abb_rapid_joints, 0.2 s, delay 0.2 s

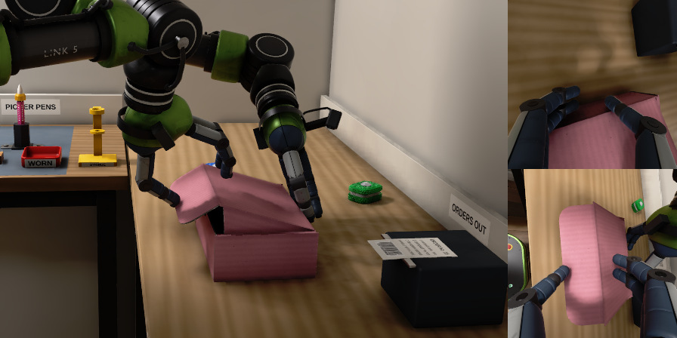R joints -27 -14 109 19 -95 16, 396 -5 108, 51 37 -77, 83 -1 55, 62, tips 0 -42 146, 12 37 147, -12 37 147. L joints -9 11 68 59 -75 64, 556 10 56, 26 -33 -91, -27 -93 26, 36, tips 0 27 145, 12 -26 147, -12 -27 147. Torso joints 808. Base. Camera 275 -1004 410, 19 94 -27, 98 -18 4
T_ROB_R: MoveAbsJ [-27.1,-13.9,109.1,18.8,-94.6,16.1], vmax, fine, tool0;
T_ROB_R: g_MoveTo 62.2;
T_ROB_R: Set_thumb [0.0,-42.2,145.7];
T_ROB_R: Set_index [11.5,37.2,146.5];
T_ROB_R: Set_middle [-11.5,36.9,146.5];
T_ROB_L: MoveAbsJ [-9.4,11.4,68.2,59.4,-75.0,63.7], vmax, fine, tool0;
T_ROB_L: g_MoveTo 36.1;
T_ROB_L: Set_thumb [0.0,26.9,145.4];
T_ROB_L: Set_index [11.5,-26.0,146.7];
T_ROB_L: Set_middle [-11.5,-26.6,146.7];
Set_torso [808.2];
Set_base [0.0,0.0,0.0];

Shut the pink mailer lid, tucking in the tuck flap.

T_ROB_R: MoveAbsJ [-24.4,-9.1,105.0,18.7,-95.9,14.2], vmax, fine, tool0;
T_ROB_R: g_MoveTo 53.8;
T_ROB_R: Set_thumb [0.0,-34.6,145.1];
T_ROB_R: Set_index [11.5,37.2,146.8];
T_ROB_R: Set_middle [-11.5,36.6,146.5];
T_ROB_L: MoveAbsJ [-9.4,11.3,68.2,59.4,-75.2,63.6], vmax, fine, tool0;
T_ROB_L: g_MoveTo 36.4;
T_ROB_L: Set_thumb [0.0,27.2,145.4];
T_ROB_L: Set_index [11.5,-26.8,146.8];
T_ROB_L: Set_middle [-11.5,-26.3,146.7];
Set_base [0.2,0.0,0.0];
